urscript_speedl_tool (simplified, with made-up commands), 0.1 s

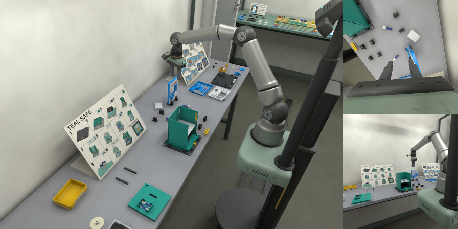R 45 747 1347, 0 100 0, -70 0 71, 44. Camera 989, 2 61 79, 100 -3 0

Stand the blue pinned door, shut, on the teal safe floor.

speedl(in_tool([-0.120, 0.131, 0.021, -0.03, -0.01, -0.71]), a=5)
rq_move(154)
